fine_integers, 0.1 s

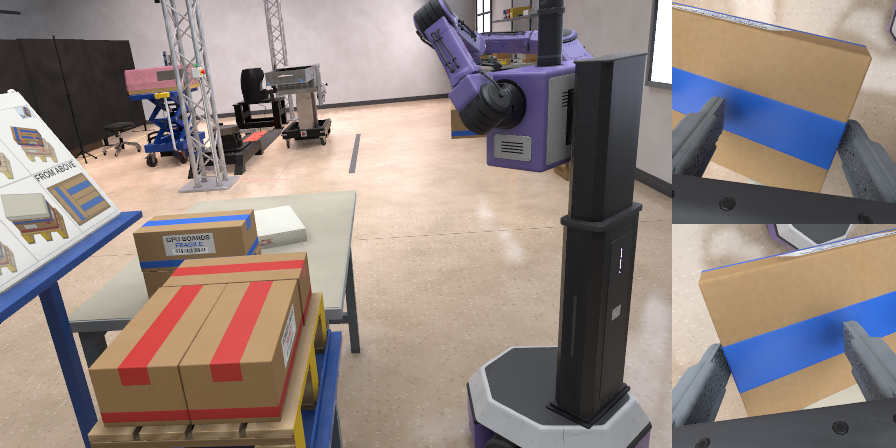R 537 -292 333, -23 27 -94, -60 72 35, 94. L 427 -155 330, 22 -27 -94, -59 72 -35, 94. Base. Camera -730 1323 565, 76 -57 -32, -62 -78 -9
53682,-29158,33339,10069,-28005,-5118,9400,42652,-15472,32971,-10017,28023,-5077,9400,0,0,0

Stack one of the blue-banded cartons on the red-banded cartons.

53216,-28172,33457,10111,-27761,-5677,9400,43186,-15887,33380,-10021,27760,-5693,9400,-3029,142,-985
